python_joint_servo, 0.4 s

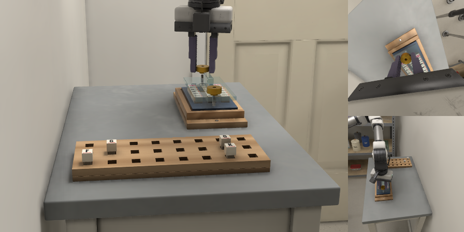R joints 0 110 99 113 75 74 -162, 496 -376 936, 0 -1 -100, -79 61 0, 27. Torso joints 651. Base. Camera 1052 552 1168, -44 -84 -30, -88 47 0
arm.servo_j([0.000, 1.919, 1.731, 1.976, 1.307, 1.290, -2.824])
arm.gripper.move(0.027)
torso.move(0.651)
base.move(0.000, 0.000, 0.000)

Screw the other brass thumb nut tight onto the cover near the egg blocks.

arm.servo_j([0.005, 1.911, 1.746, 1.976, 1.320, 1.280, -2.828])
arm.gripper.move(0.000)
